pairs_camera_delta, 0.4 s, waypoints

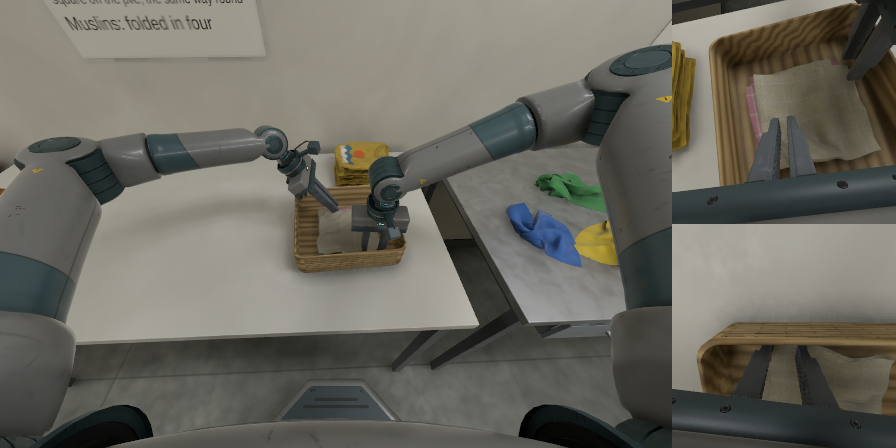R 101 77 650, 0 63 77, -100 -3 2, 33. L -7 -54 702, 57 53 62, -1 76 -65, 10. Base. Head 0 49. Camera 575, 0 -66 -75

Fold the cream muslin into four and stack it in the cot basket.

R: position x=+0 y=+11 z=+9 rotation rx=+0.3 ry=-1.5 rz=-1.8 | L: position x=+0 y=+0 z=+0 | base forward=+0 left=+0 turn_left=+0.0 | head pan=+0.0 tilt=-0.2
